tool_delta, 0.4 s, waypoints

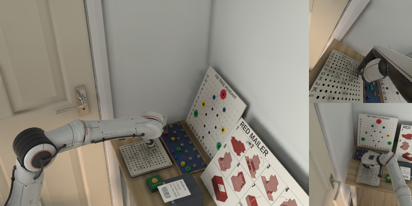R -31 1125 1173, 13 98 11, -9 -10 99, 0, tips 21 56 176, 23 77 178, 9 63 92, -14 60 81, -31 59 74. Base. Camera 1169, -1 61 79, 100 2 0

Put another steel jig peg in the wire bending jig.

R501499503t501507498i501495499m500500500r500500500l500500500 B500500500
